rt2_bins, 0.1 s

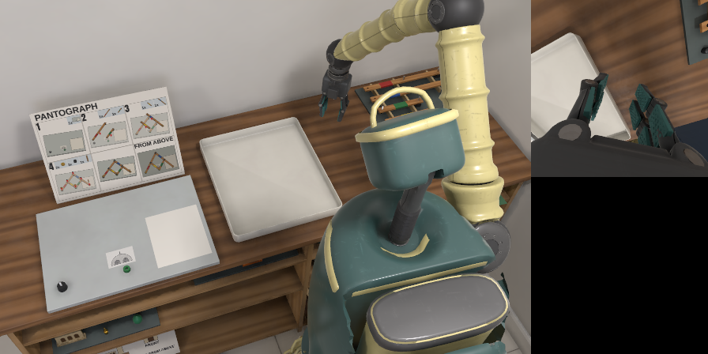R 733 -122 186, 0 0 -100, -58 -81 0, 48. Base. Camera -505 438 1497, 61 -16 -78, -25 -97 1

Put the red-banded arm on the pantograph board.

0 139 114 123 128 128 117 146 128 128 128
